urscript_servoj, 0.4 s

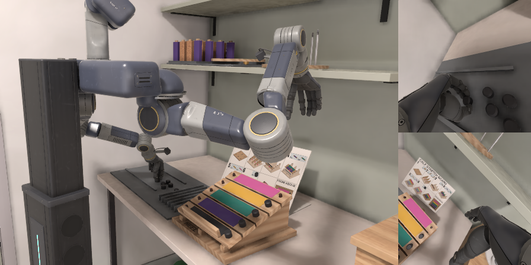R joints 82 91 -45 93 86 -98 10, 429 -426 453, 0 0 -100, 100 0 0, 96, tips 15 -12 123, 21 106 124, 4 106 125, -13 107 122, -28 104 102. L joints 61 62 -108 82 26 -54 74, 543 324 29, 0 -1 -100, -90 -43 0, 19, tips 15 -30 124, 24 -63 126, 7 -64 126, -10 -40 66, -21 -39 59. Torso joints 620. Base. Camera -504 -848 604, 74 64 -21, 66 -75 2
servoj([1.4260, 1.5876, -0.7880, 1.6197, 1.5051, -1.7162, 0.1661]) # right
rq_move(0) # right
set_thumb([0.015, -0.012, 0.123]) # right
set_index([0.021, 0.106, 0.124]) # right
set_middle([0.004, 0.106, 0.125]) # right
set_ring([-0.013, 0.107, 0.122]) # right
set_little([-0.028, 0.104, 0.102]) # right
servoj([1.0579, 1.0872, -1.8784, 1.4398, 0.4464, -0.9492, 1.2985]) # left
rq_move(204) # left
set_thumb([0.015, -0.030, 0.124]) # left
set_index([0.024, -0.063, 0.126]) # left
set_middle([0.007, -0.064, 0.126]) # left
set_ring([-0.010, -0.040, 0.066]) # left
set_little([-0.021, -0.039, 0.059]) # left
set_torso([0.620])
set_base([0.000, 0.000, 0.0000])

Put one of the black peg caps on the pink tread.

servoj([1.4263, 1.5873, -0.7879, 1.6190, 1.5051, -1.7162, 0.1651]) # right
servoj([1.0504, 1.1981, -1.8258, 1.6055, 0.5309, -1.0835, 1.2973]) # left
rq_move(255) # left
set_thumb([0.018, -0.052, 0.116]) # left
set_index([0.022, -0.051, 0.121]) # left
set_middle([0.006, -0.053, 0.120]) # left
set_ring([-0.010, -0.040, 0.061]) # left
set_little([-0.020, -0.039, 0.055]) # left
